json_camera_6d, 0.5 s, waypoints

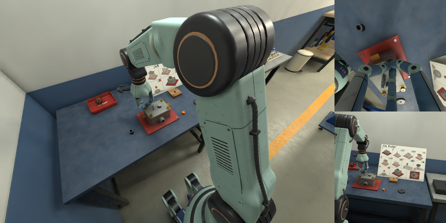R -116 -31 630, 2 66 75, 35 -71 61, 2, tips 0 -7 143, 11 1 144, -5 9 145. Camera 554, 0 -65 -76
{"arm": {"position": [-0.116, -0.031, 0.630], "rotation": [-0.936, -0.251, 0.246, 0.351, -0.711, 0.610], "gripper": 0.002, "thumb": [0.000, -0.007, 0.143], "index": [0.011, 0.001, 0.144], "middle": [-0.005, 0.009, 0.145]}}

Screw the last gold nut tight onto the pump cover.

{"arm": {"position": [-0.116, -0.032, 0.627], "rotation": [-0.958, -0.200, 0.207, 0.287, -0.725, 0.626], "gripper": 0.015, "thumb": [0.000, -0.018, 0.146], "index": [0.016, 0.008, 0.146], "middle": [-0.014, 0.011, 0.146]}}
